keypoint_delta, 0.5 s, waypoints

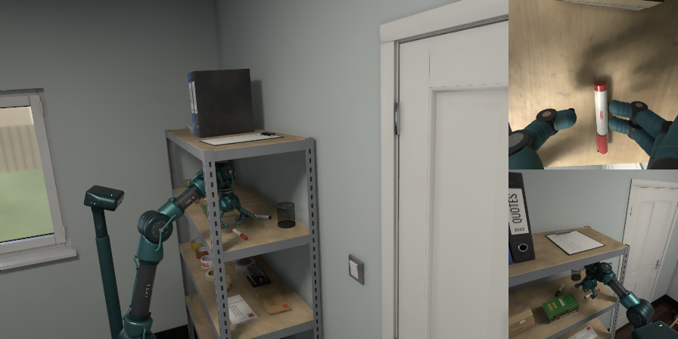R -134 551 1543, 7 100 2, 91 -7 41, 35, tips 0 -29 128, 35 103 129, 12 25 131, -12 25 131, -35 102 129. Camera 1884, -1 20 98, 100 7 0

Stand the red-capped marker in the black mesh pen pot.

R515525505492500509495502499t500500500i500501499m500500500r500500500l500501499
